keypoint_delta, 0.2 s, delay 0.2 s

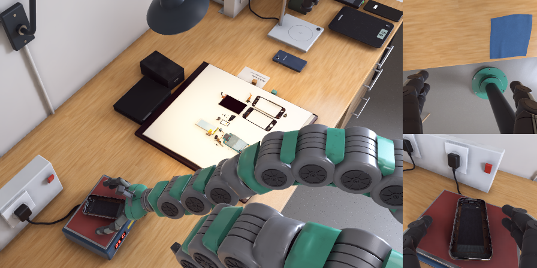R -253 1071 561, -83 53 18, 12 -15 98, 112, tips 0 -70 144, 12 59 147, -12 60 147. L 9 959 298, 0 100 0, 69 0 72, 126, tips 0 75 145, 12 -74 147, -12 -74 147. Camera 1166, 0 80 60, 100 0 0

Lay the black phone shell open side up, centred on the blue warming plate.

R524449502518520507512523491t500509502i500500500m500500500 L500500500500500500500500500
